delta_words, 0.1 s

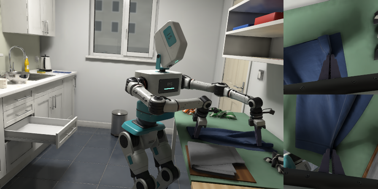R 384 523 1360, 0 93 37, 0 37 -93, 8. L 753 525 1289, 24 97 -2, -12 1 -99, 2. Base. Camera 1353, 1 20 98, 100 -7 0

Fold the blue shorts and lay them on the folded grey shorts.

R left 1 up 1 near 2 tipaway 0 open 15 L up 1 near 2 tipaway 0 open 15 B500500500
